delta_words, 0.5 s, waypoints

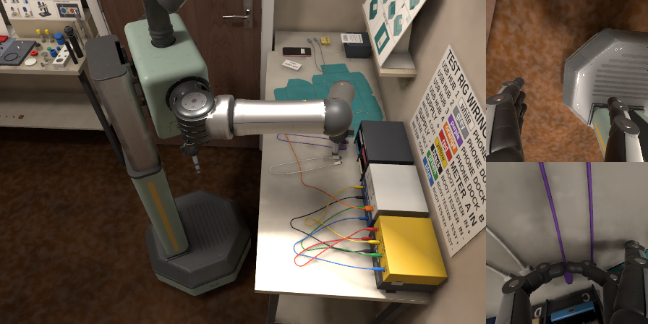R 350 1071 905, 16 98 6, 31 -11 94, 0, tips 0 -10 128, 23 91 139, 0 6 130, -23 91 139. L -288 1421 1128, 0 100 0, 36 0 -93, 126, tips 0 76 145, 23 -74 147, 0 -74 147, -23 -74 147. Base. Camera 1891, -2 79 62, 100 2 0

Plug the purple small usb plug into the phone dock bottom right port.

R up 19 near 5 tipaway 0t500503499i500490505m500492495r500498501 L near 1 tipaway 0 B500500500
